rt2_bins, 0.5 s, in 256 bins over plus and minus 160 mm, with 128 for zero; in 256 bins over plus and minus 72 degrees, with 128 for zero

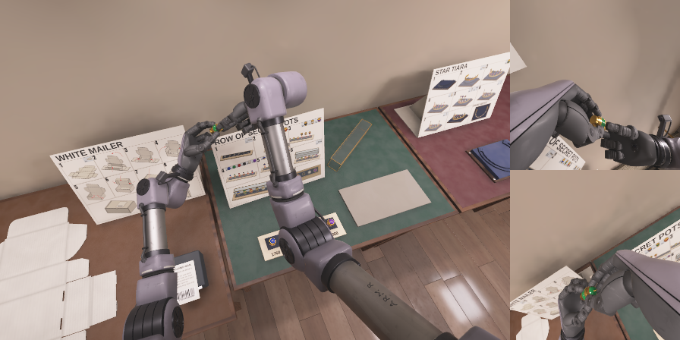R 658 -59 380, 1 87 -49, 66 -37 -66, 12, tips 16 34 124, 22 61 125, 5 59 125, -12 43 56, -28 40 51. L 659 -33 367, 1 -91 42, -100 -4 -7, 14, tips 14 -33 124, 22 -62 125, 5 -61 125, -12 -41 58, -27 -39 53. Base. Head -17 60. Camera 224 -20 877, 48 -15 -87, -30 -96 0

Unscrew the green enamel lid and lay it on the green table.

0 127 128 128 118 73 158 255 127 130 128 128 127 128 128 128 128 128 128 128 128 128 128 128 129 129 124 170 108 255 128 129 129 129 127 128 128 128 128 128 127 127 128 127 126 128 128 128 128 128
